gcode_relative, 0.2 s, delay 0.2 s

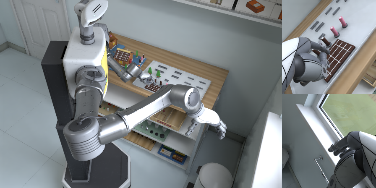R 543 -444 495, 0 0 -100, 100 0 0, 104, tips 9 -10 133, 25 112 135, 7 113 135, -11 113 131. L 376 318 44, 1 0 -100, -80 -60 0, 0, tips 27 -86 102, 31 -119 131, 5 -44 70, -10 -41 64. Base. Camera 251 -1039 1265, 5 72 -69, 100 -3 4

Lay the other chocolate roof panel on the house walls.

T2 G91 G1 X0.3 Y0.0 Z-8.5
